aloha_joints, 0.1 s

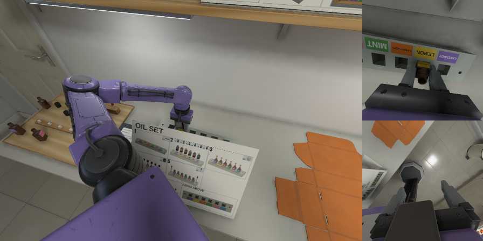R joints 162 76 57 130 1 -140 109, 310 -280 1242, 0 0 -100, 0 -100 0, 94. L joints 98 94 63 116 -73 -87 82, 382 437 918, 0 0 -100, -55 83 0, 34. Torso joints 825. Base. Head 53 50. Camera 96 62 1537, 39 51 -77, 80 -60 0
[1.708, 1.638, 1.100, 2.020, -1.282, -1.518, 1.434, 0.37, 2.835, 1.329, 0.998, 2.267, 0.018, -2.444, 1.907, 1.00, 0.825, 0.000, 0.000, 0.000, 0.926, 0.872]

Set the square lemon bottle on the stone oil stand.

[1.707, 1.638, 1.100, 2.022, -1.283, -1.518, 1.436, 0.42, 2.835, 1.329, 0.998, 2.267, 0.018, -2.445, 1.907, 1.00, 0.825, 0.000, 0.000, 0.000, 0.925, 0.872]
